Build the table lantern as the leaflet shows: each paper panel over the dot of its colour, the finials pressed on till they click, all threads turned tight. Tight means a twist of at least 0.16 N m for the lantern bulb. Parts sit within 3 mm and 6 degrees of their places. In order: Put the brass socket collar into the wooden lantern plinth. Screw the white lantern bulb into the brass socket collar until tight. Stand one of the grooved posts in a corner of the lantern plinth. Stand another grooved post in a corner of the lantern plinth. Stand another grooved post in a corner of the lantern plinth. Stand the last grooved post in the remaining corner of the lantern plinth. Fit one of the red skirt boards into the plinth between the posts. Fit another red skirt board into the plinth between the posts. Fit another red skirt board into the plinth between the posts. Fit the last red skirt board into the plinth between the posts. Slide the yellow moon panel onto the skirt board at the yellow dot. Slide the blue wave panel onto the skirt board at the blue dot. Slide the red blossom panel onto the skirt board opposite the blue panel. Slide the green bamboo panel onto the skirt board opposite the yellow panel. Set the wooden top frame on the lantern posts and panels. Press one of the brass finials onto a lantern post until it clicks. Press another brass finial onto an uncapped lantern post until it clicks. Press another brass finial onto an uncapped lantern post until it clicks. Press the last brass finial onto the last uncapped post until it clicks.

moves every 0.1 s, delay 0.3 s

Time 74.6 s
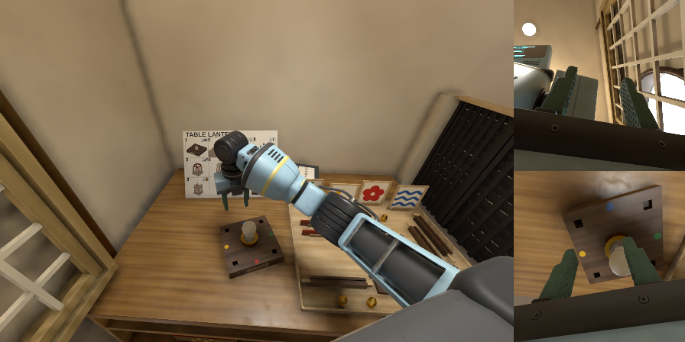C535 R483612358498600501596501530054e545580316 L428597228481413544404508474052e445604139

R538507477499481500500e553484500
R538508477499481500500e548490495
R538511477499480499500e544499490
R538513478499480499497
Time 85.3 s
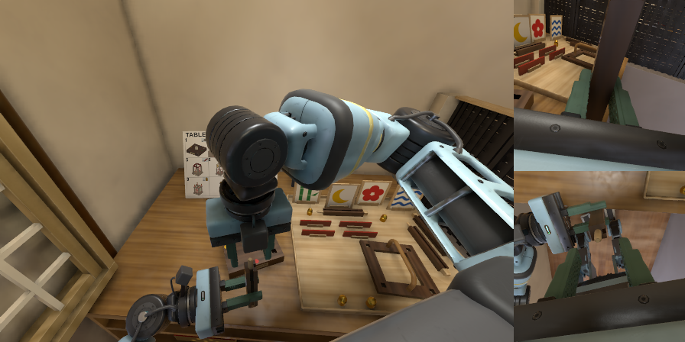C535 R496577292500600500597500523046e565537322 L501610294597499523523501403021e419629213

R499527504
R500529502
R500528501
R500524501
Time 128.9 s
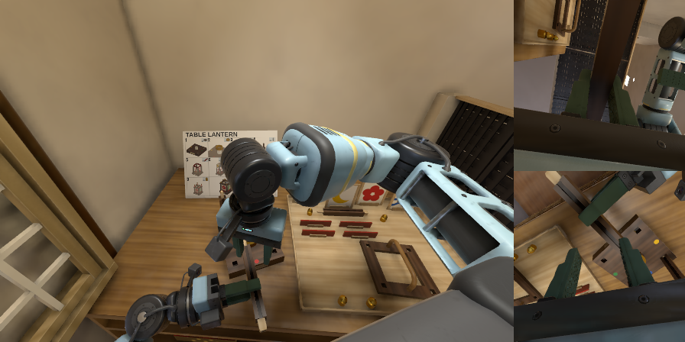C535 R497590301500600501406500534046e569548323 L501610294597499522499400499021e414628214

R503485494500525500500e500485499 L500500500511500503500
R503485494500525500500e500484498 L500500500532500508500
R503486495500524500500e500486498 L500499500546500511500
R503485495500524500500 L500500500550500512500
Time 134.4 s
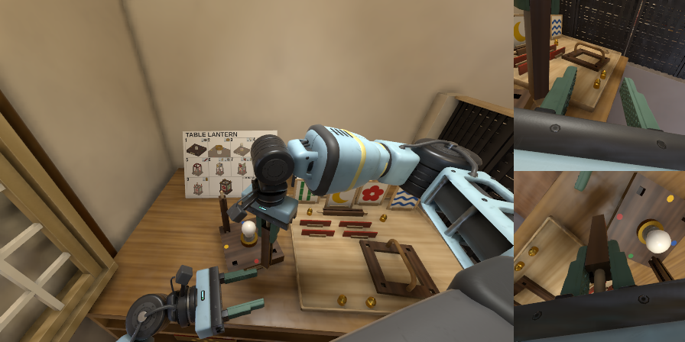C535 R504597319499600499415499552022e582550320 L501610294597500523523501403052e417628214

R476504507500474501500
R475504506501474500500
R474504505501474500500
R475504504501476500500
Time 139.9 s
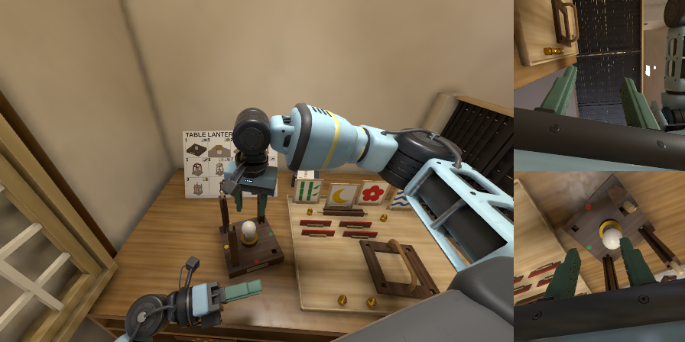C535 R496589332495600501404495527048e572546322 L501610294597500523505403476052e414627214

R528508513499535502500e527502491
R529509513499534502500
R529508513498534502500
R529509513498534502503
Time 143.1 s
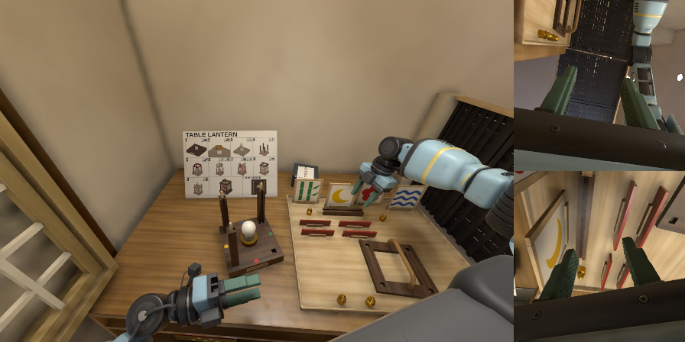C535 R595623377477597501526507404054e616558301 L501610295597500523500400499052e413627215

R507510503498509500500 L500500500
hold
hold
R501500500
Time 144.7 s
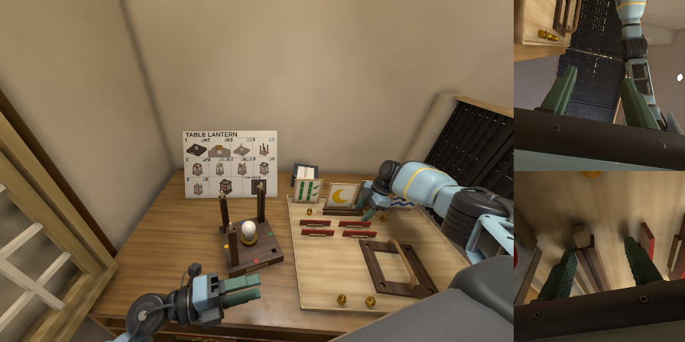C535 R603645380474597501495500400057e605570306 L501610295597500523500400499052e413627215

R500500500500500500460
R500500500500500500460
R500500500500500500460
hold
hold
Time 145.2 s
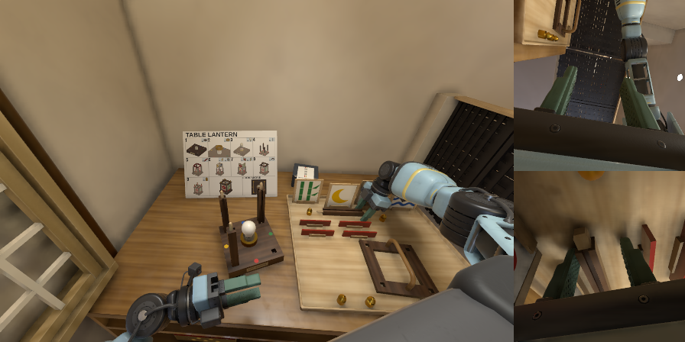C535 R603646380474597501494500400041e604571307 L501610295597500523500400499052e413627215

hold
hold
R500491500e508491498 L506502508501500501500
R499481499500499500500e514486495 L512505516503500502500
R494473495500496500500e518484491 L515507524505499504500
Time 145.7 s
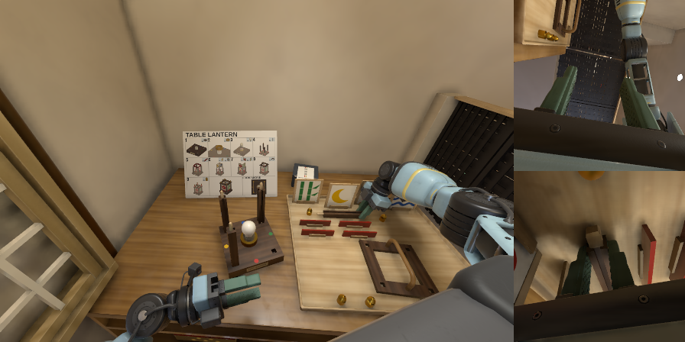C535 R603646380474597501494500400021e605571307 L501610295597500523500400499052e413627215

R487468491500492500500e519483489 L516505527505499505500
R480468486500487500500e518483488 L514498522500500500500
R474472481500483500500 L511492514494501496500
R471478479500482501500 L506492507494501496500
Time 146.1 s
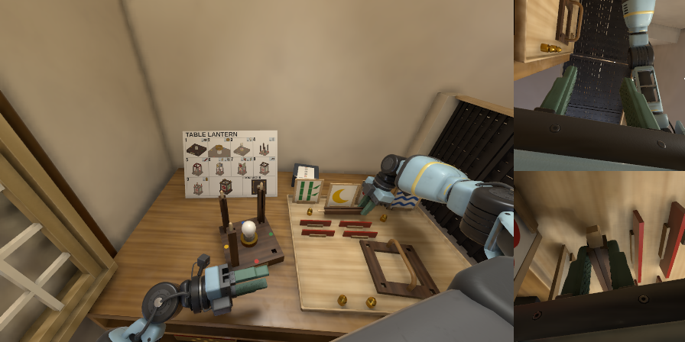C535 R601637378475597501499500400021e610566304 L506612302597502523504400494052e416627221

R470487478499482501500
R469493479499481501500
R469494479500481500500
R470494479499481500500
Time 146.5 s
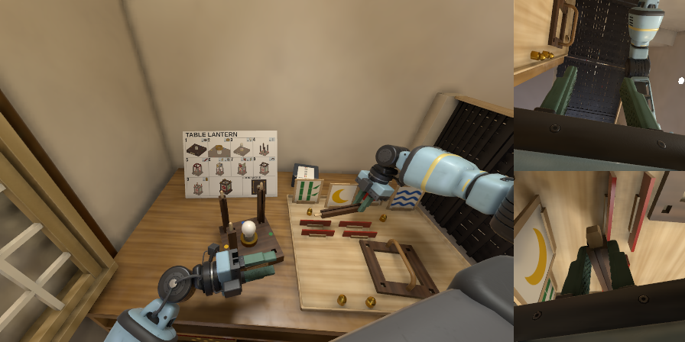C535 R590626370475597495523501403021e617560299 L510610308598500522500400499052e421626229

R470493479499481501500
R470493479500481501500
R470494479500481500500e498496503
R470494479499482500500
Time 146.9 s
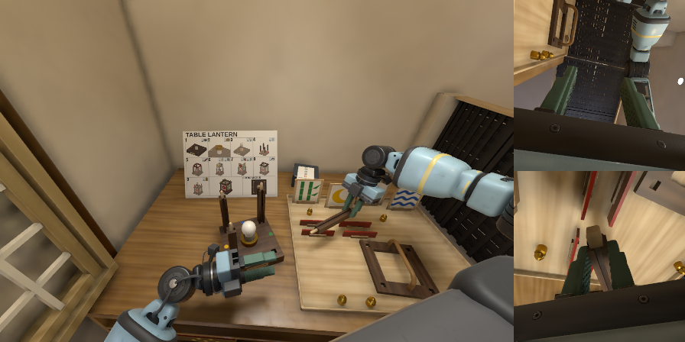C535 R577624361478597488550500413021e618559298 L510610308598500522500400499052e421626229

R470494479499482500500 L500500500
R470493479500481501500
R470493479500481501500
R470494479499481500500
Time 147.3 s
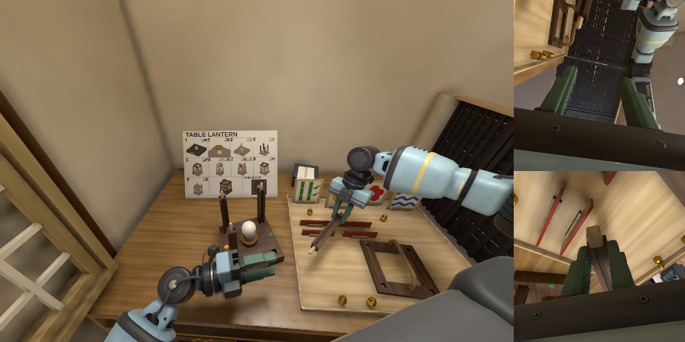C535 R564621351483597482572500430021e618558299 L510610307598500522500400500052e421626228

R470494479499481500500
R470494479500482500500
R470493480500482500500e485498512
R470493480499481500500e482497513
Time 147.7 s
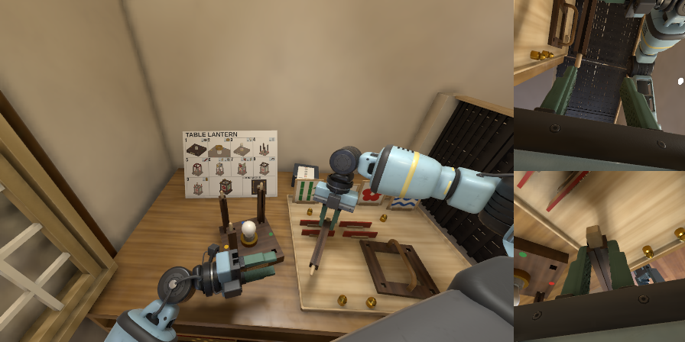C535 R551618342488597478589500454021e614558302 L510610307598500522500400499052e421626228

R470494480499481500500
R470494479500482500500
R471494479500482500500
R471493480500481500500
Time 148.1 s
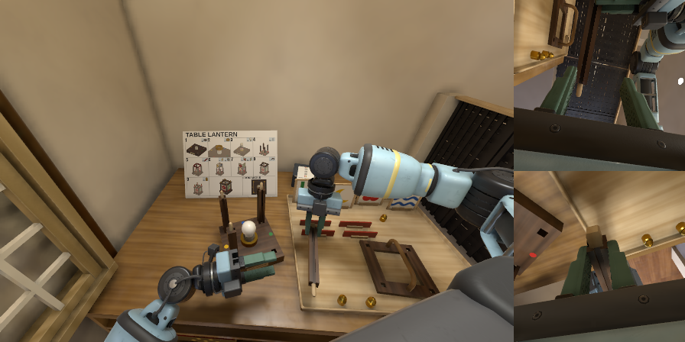C535 R537615334495597476598500480021e607558308 L510610308598500522500400499052e421626229

R471494481499482500500
R475495484499485500500
R481496488500488500500
R490498493500493501500
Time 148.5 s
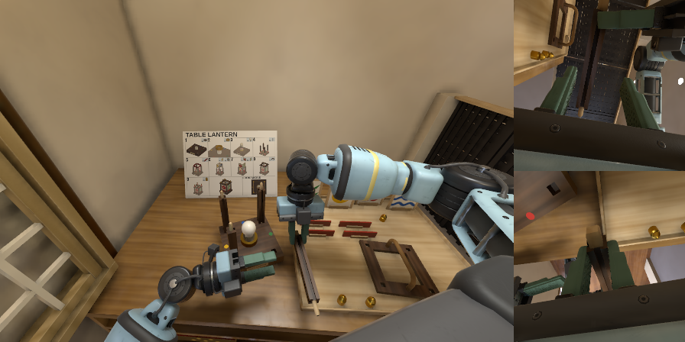C535 R525613325502597475600500508021e597559313 L510610308598500522500400499052e421626229

hold
hold
hold
R491499499
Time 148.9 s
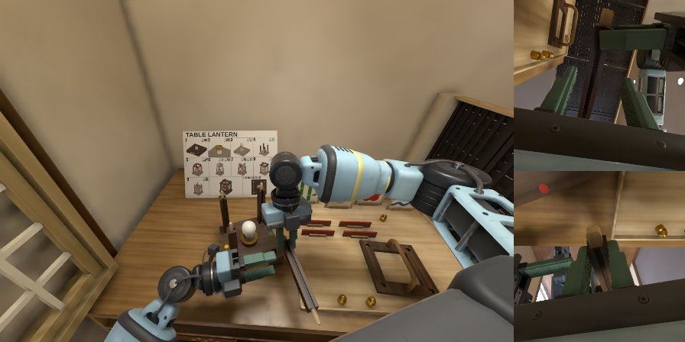C535 R518612320506597476597500523021e590559317 L510610308598500522500400499052e422626229

R482498497
R474498495e476497509
R470498495
R472498495501500500500
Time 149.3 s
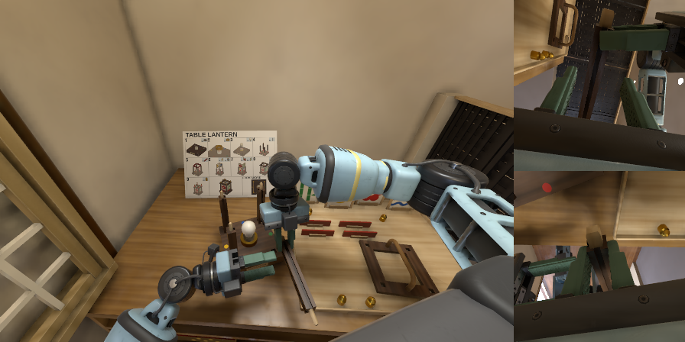C535 R515612320505597475597500523021e588559317 L510610308598500522500400499052e421626229

R479497497
R489498498
hold
R500500500
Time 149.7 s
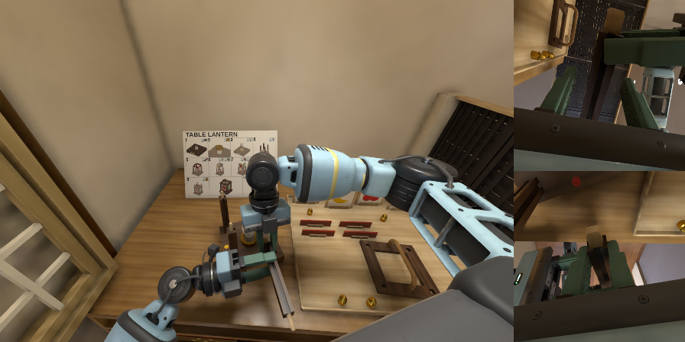C535 R504611317506597476597500523021e578558320 L510610307598500522500400499052e422626228

L500500500500500500460
L500500500500500500460
L500500500500500500460
R500500500 L500500500500500500466
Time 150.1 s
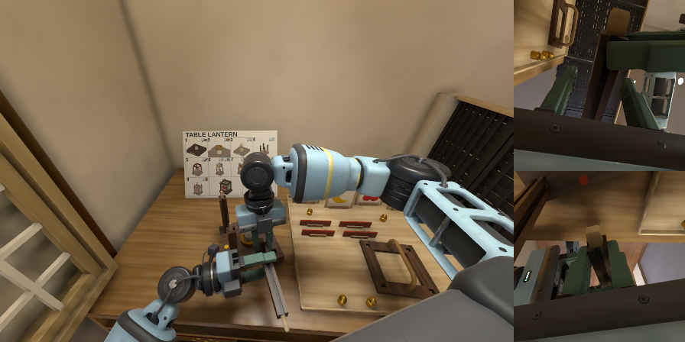C535 R502610317506597476597500523021e575558321 L510610307598500522500400499052e421626228

hold
hold
hold
hold
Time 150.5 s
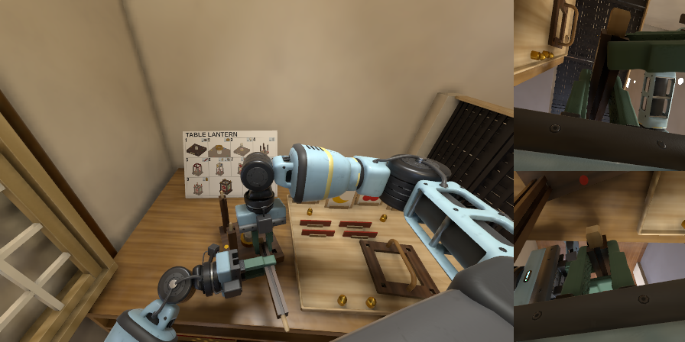C535 R502610317506597476597500523021e575558321 L510610307598500522500400500021e421626228

R500500500500501500525
hold
hold
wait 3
R500495500501500500500
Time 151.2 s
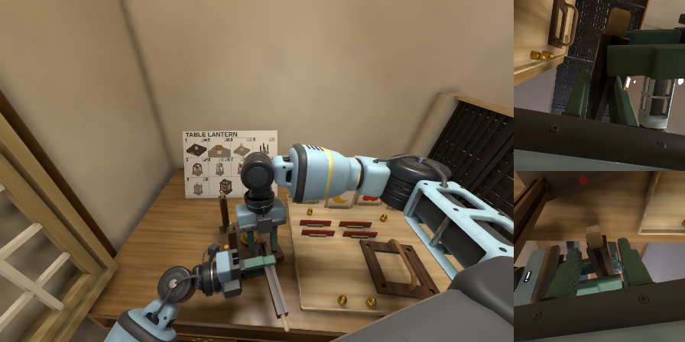C535 R502610317505597476598500522046e575558321 L510610307598500522500400499021e421626228

R500486501504500501500
R500474500506500501500
R501464496507500501500
R502457489507500501500 L500500500489500497500
R503453482506500502500 L500500500468500493500
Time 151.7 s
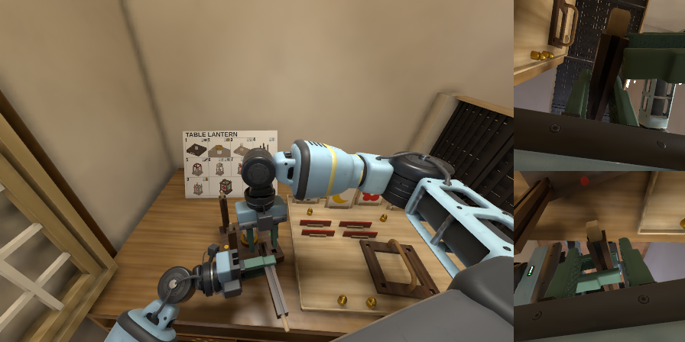C535 R502606317504598480598500522046e576557321 L510610307598500522500400499021e421626228

R505454479506500502500e504471498 L500500500454500489500e499499500
R505457479506500501500 L500500500450499488500
R504464482506500501500e501472497 L500500500449500488500
R503473486506500501500e502472496 L500500500448500488500
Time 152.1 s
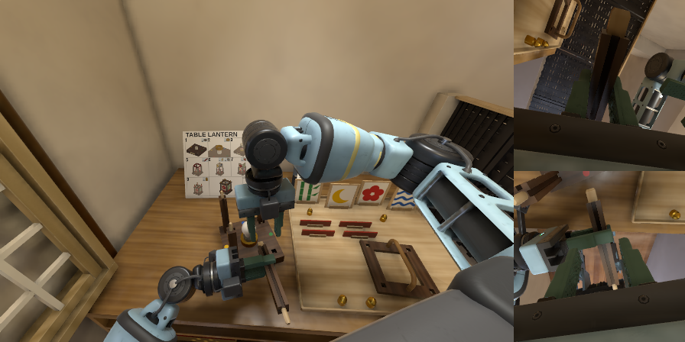C535 R503587312502599490598500522046e577548321 L510610307598500522494405530021e421626229

R502483492505500501500e503477496 L500500500448500488500
Re501487497 L500500500449500488500
R500499500 L500500500461500491500
L500499501481500495500
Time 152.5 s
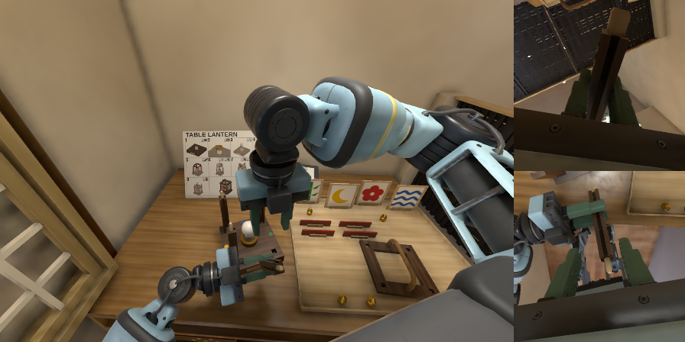C535 R505573305500600500598500522046e578535320 L510610308597500523480455587021e419625229

hold
L500500500499500500500
hold
hold
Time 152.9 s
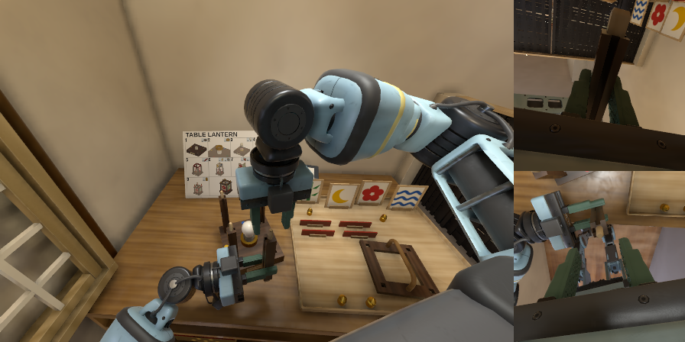C535 R505572304500600500598500522046e579532319 L510610308597500523477500597021e418624230

hold
R500507502
R500516504500499501500
R501525506499499502500
R501529506499499502500
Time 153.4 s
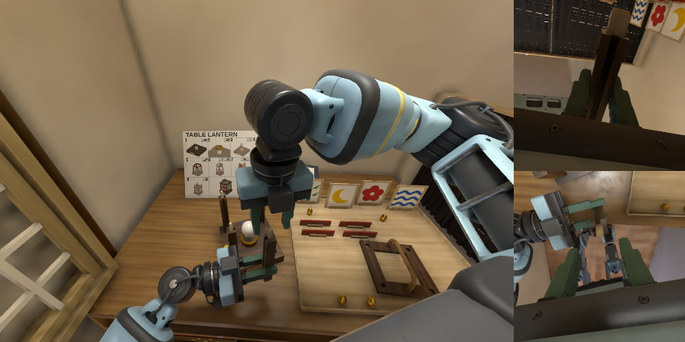C535 R505572304500600500598500522046e579532319 L510610308597500523477500597021e418624230

R500530505
R500529502
R499525500
R499519500
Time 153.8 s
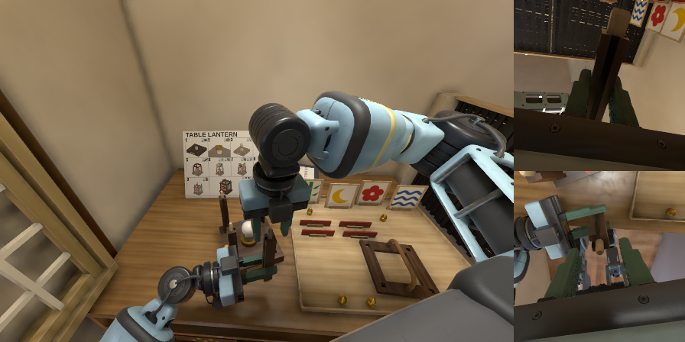C535 R505582307498600499597502523046e581538320 L510610308597500523477500597021e418624230

R500510500
hold
R500500500
R500500500500500500460
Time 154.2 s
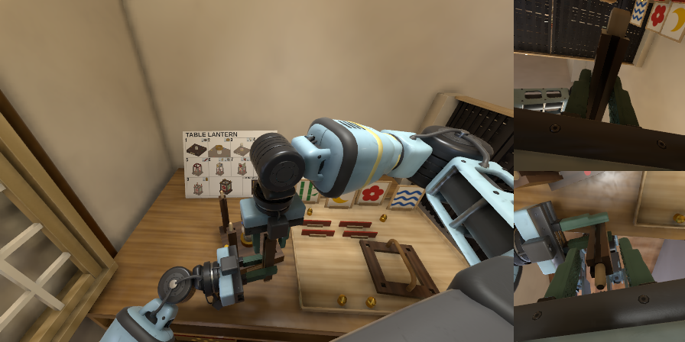C535 R505593307498600499597502523046e581544320 L510610308597500523477500597021e418624230

R500500500500500500460
R500500500500500500460
R500500500500500500468
hold
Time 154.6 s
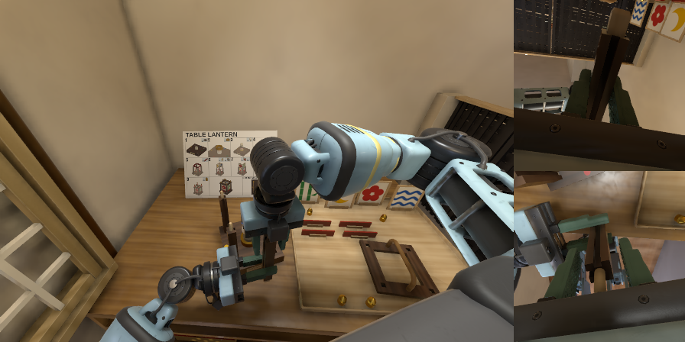C535 R505594307498600499597502523039e582545320 L510610308597500523477500597021e418624230

hold
hold
hold
L500500500500500500530
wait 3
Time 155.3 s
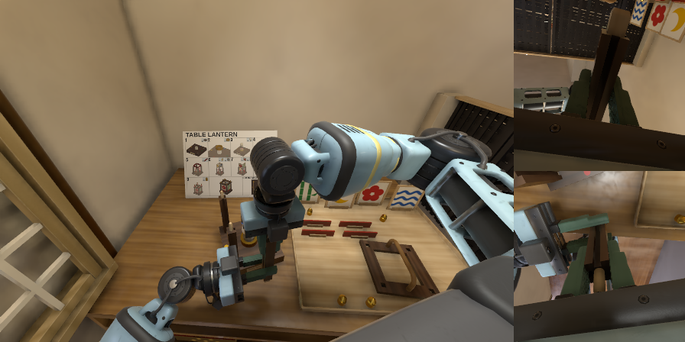C535 R505594307498600499597502523021e582545320 L510610308597500523477500597021e418624230

hold
hold
R505499501
R513499503
R523500507
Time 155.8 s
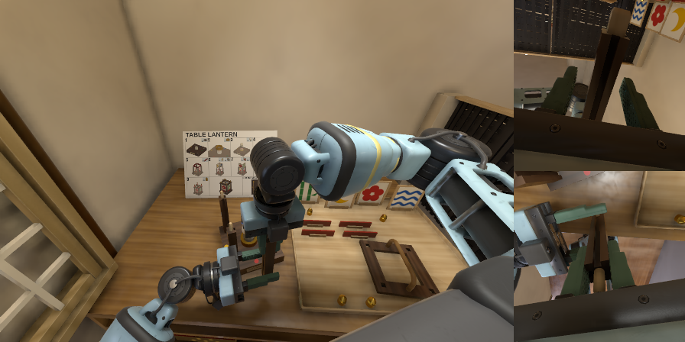C535 R505594307498600499597502523021e582545320 L510610308597500523477500597051e418624230

R531502511
R525505521500499500500
R509511535500497499500
R495515544500496499500
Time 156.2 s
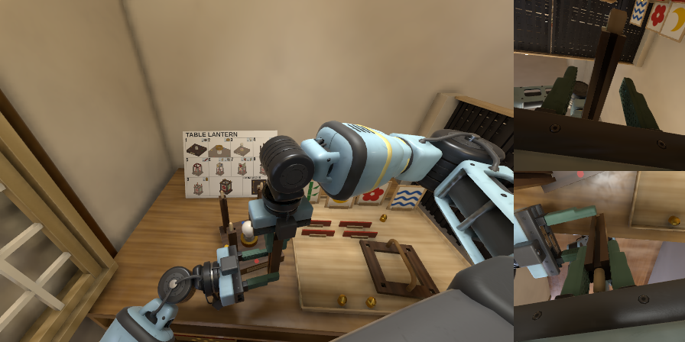C535 R510594309498600499597502523021e588545318 L510610308597500523477500597051e418624230

R490516545501496499500e488504505
R491513538501497500500
R494510528501498500500
R496507517
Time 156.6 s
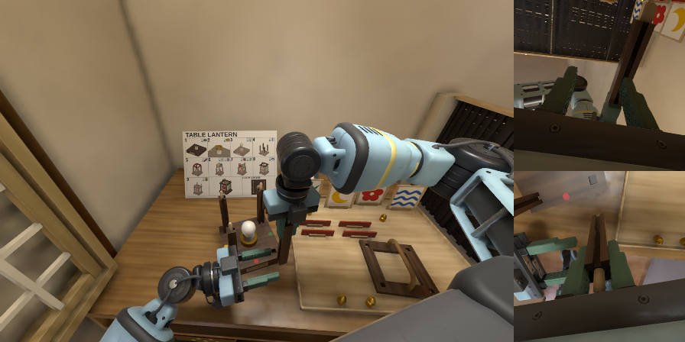C535 R516598322498600499596502527021e593548316 L510610308597500523477500597051e418624230

hold
R499500501
R500500500
hold
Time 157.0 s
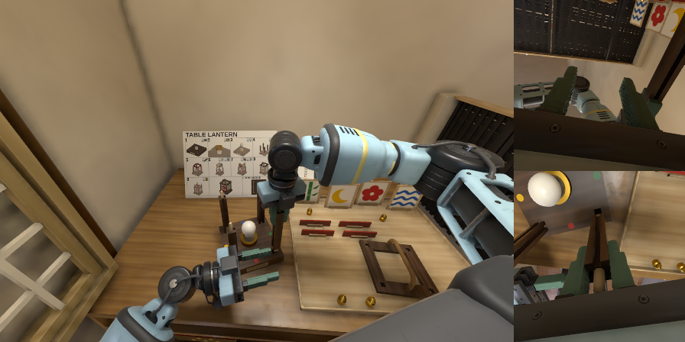C535 R513602335499600500596501530021e588550318 L510610308597500523477500597051e418624230

R500501500
R499503501500499500500
R499505501
R499506501
R499506501
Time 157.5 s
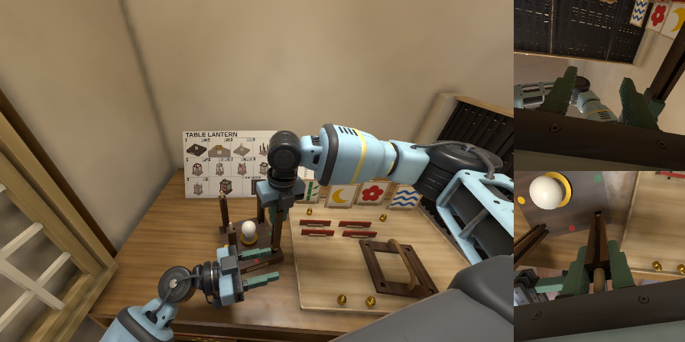C535 R513603336498600500596501530021e588550318 L510610308597500523477500597051e418624230

R499506500
R500505500
R500505500
R500505500
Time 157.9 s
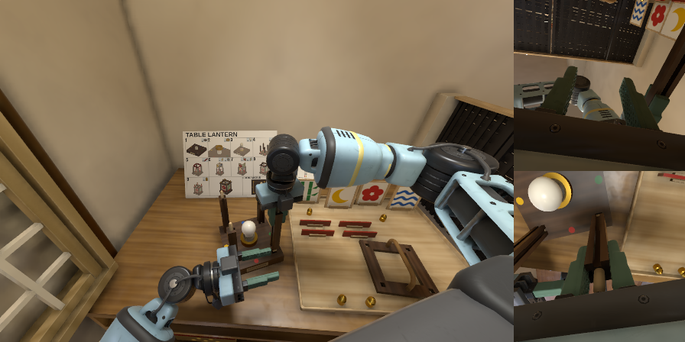C535 R512605336499600500595501531021e588551318 L510610308597500523477500597051e418624230

R500506500
R500506500
R500506500
R500505500
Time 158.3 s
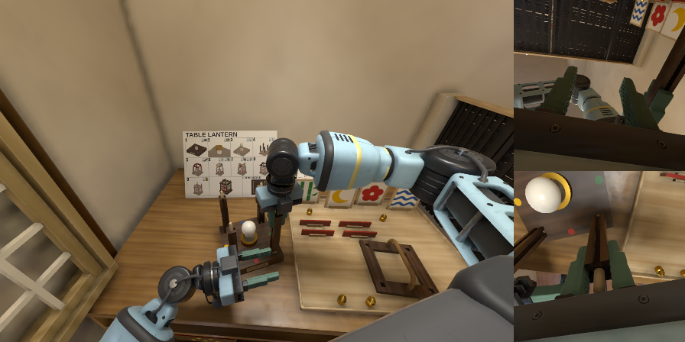C535 R512607336498600500595501530021e588552318 L510610308597500523477500597051e418624230

R500505500
R500505500
R500506500
R500508500
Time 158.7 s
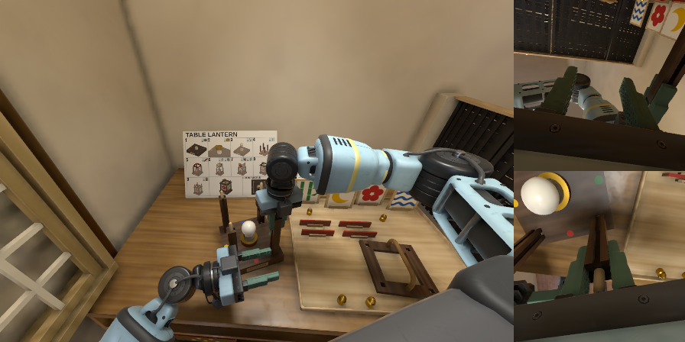C535 R512610336499600500595501530021e588554318 L510610308597500523477500597051e418624230

R500500500
L500500501
hold
hold
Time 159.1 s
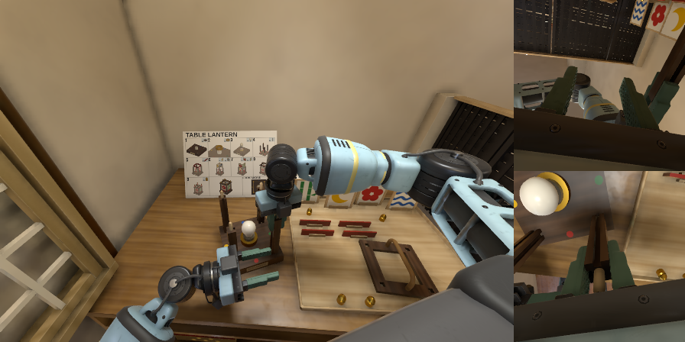C535 R512611337499600500595501530021e587554319 L510610308597500523477500597051e418624231

hold
hold
R500500501500500500523
hold
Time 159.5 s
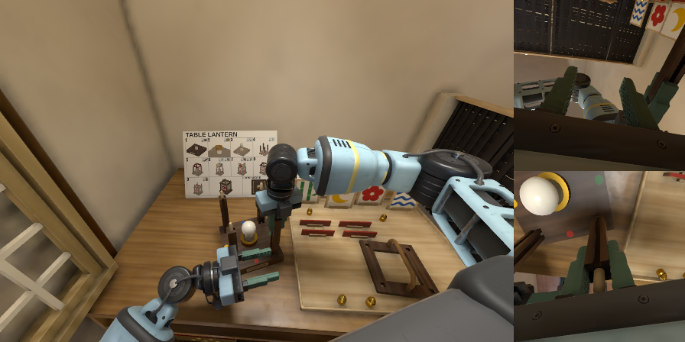C535 R512611336499600500595501530021e588554318 L510610308597500523477500597051e418624230

R500500500
hold
hold
hold
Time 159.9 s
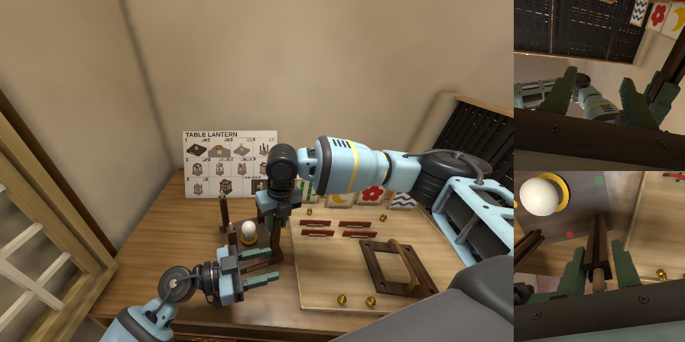C535 R512611336499600500595501530037e588554318 L510610308597500523477500597051e418624230

R500491500 L503500491506501500500
R500482500 L505499481513501501500
R500472500 L507497471520501502500
R501465500500499500497 L507496465525501502500
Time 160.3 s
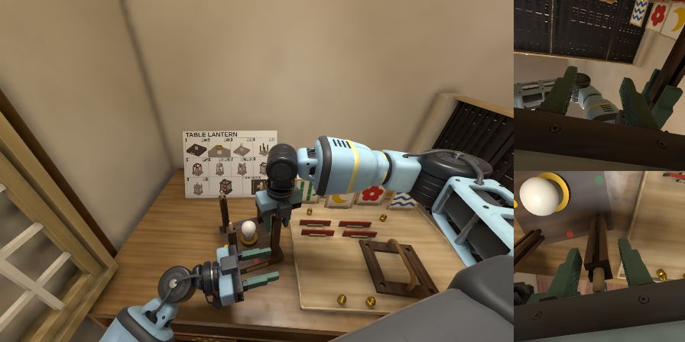C535 R512611336499600500595501530044e588554318 L510610308597500523477500597051e418624230

R504458502 L507495463527501502500
R510457503500497499493 L505495464527500502500
R524469508499491498500e513484494 L503494465527499502500
R537487513499485497496e523492490 L500496466525499502500
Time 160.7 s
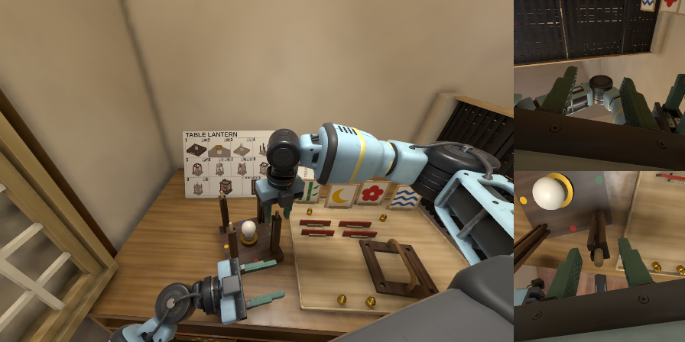C535 R512599336498600500595502531043e588549318 L513609297598496521479473594051e418627222

R544506515499483497500e527502488 L493510470516500499500
R544519515499483497496e527509487 L484525475504502494500
R544525515499483496500e526511486 L474534481492504488500
R544525515499483496497e524509485 L468535485484504483500
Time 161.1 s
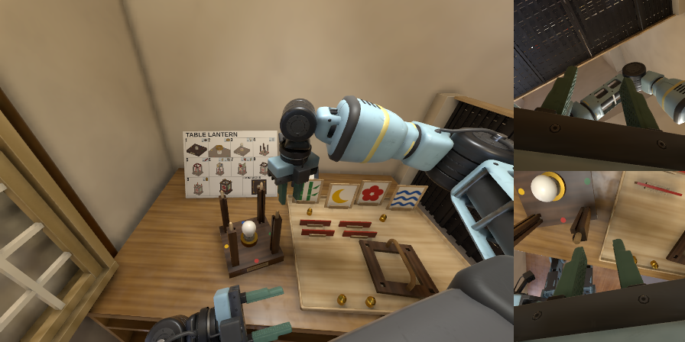C535 R522587340500600500590500543032e594543316 L514607281598491519480438576051e417629209

R544525515499483497500 L464533487482502480500
R544525515499483497500 L462529487483500478500
R544526514498483497500 L458526486485497477500
R543524515498483497500 L455524484487494476500e514498473
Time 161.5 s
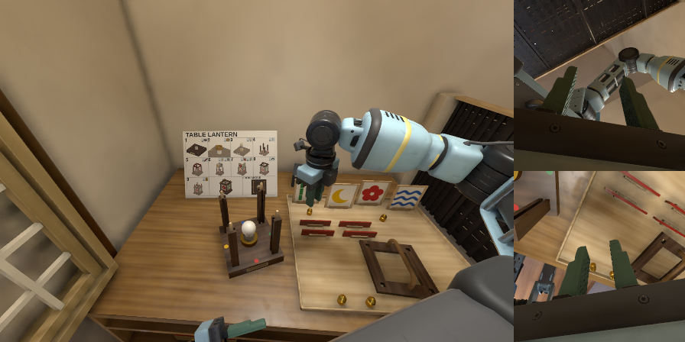C535 R541596346505600499576496564025e605547310 L504619272596477517473447581051e416629194

R543524515498483497500 L453523482490492477500e516497474
R544525515498484497500 L453521480492490478500
R544524515498484497500 L453520477493487480500
R543525515497483497500 L454519474494485481500
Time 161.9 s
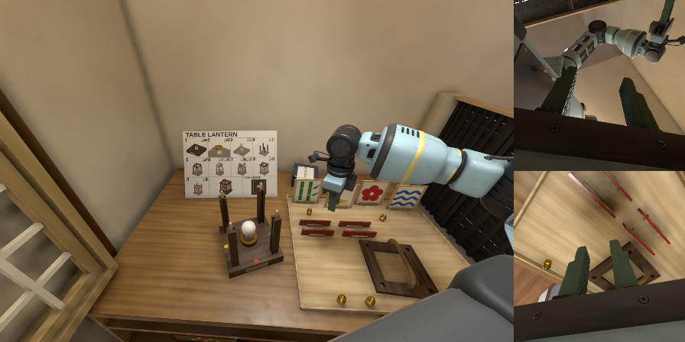C535 R560607353509600499558495582025e613551304 L486631266583452528457478588051e420628182

R543524515497483497500 L455516471497483483500
R543524514498483497500 L455512469499481485500
R541523513498484497500e503502497 L456507467501478488500
R537521512498486497500 L459499466504475491500
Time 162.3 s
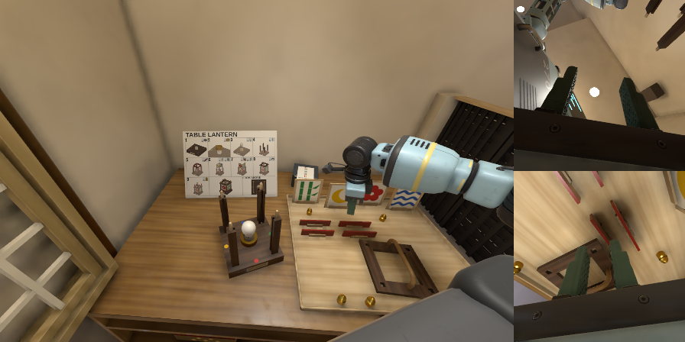C535 R579617359514599499536496593025e617554300 L466640256559435548439502579051e426626172

R528515510498489498500 L466487471506474496500
R519511507498492499500 L473474478508474500500
R509505504 L480462485510474502500
R503502501 L484453490510475503500
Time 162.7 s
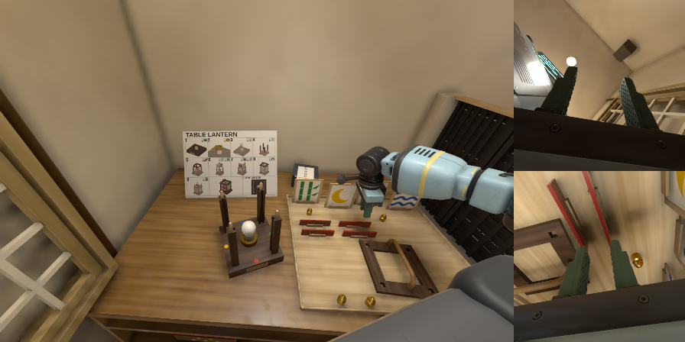C535 R597627365519598499513499599025e618556298 L447643242529426561418514556051e432622162

L485448491509475502500e531483479
L485447489509475501500e534482481
L485446488508475500500e535480484
L485448489506477499500e534480486
